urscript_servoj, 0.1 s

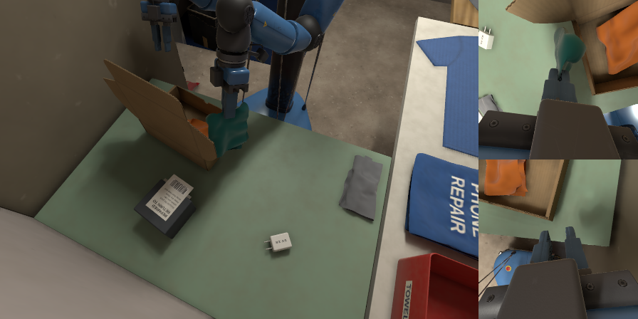R joints 20 -2 138 19 -110 -27, 442 -277 195, 48 14 -87, 30 -96 0, 22. L joints -22 29 100 -12 -110 -24, 606 52 220, 38 7 -92, -58 -76 -29, 3. Torso joints 688. Base. Camera 944 262 702, -41 -23 -88, -44 90 -2
servoj([0.3511, -0.0386, 2.4048, 0.3241, -1.9174, -0.4720]) # right
rq_move(196) # right
servoj([-0.3825, 0.5066, 1.7534, -0.2153, -1.9153, -0.4131]) # left
rq_move(246) # left
set_torso([0.688])
set_base([0.000, 0.000, 0.0000])

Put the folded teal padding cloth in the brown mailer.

servoj([0.3689, -0.0291, 2.3971, 0.3388, -1.9261, -0.4935]) # right
servoj([-0.4427, 0.5417, 1.6913, -0.2466, -1.9118, -0.2743]) # left
rq_move(254) # left
